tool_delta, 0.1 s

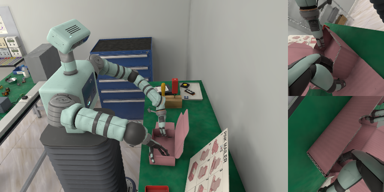R 36 862 707, 32 51 -80, 75 39 54, 81, tips 16 -5 103, 18 88 105, 4 90 105. L 74 888 931, 23 97 -1, 3 0 100, 22, tips 13 -22 104, 18 -57 105, 4 -57 105. Base. Camera 1745, -3 55 84, 100 6 0

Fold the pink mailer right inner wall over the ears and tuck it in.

R490498493497525505500t498498501i500500500m501500500 L496500490502504501527t500514500i500486500m500486500 B500500500
